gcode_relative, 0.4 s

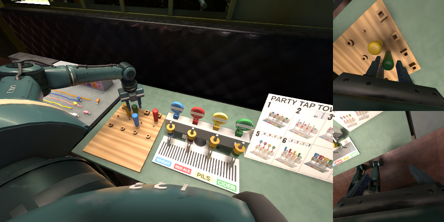R 309 -368 384, 0 0 -100, 0 -100 0, 110. L 446 452 100, 0 1 -100, 81 -58 0, 44. Base. Head 32 45. Camera 99 43 585, 60 37 -71, 52 -85 0

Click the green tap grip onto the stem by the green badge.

T2 G91 G1 X-0.1 Y-0.2 Z-11.2
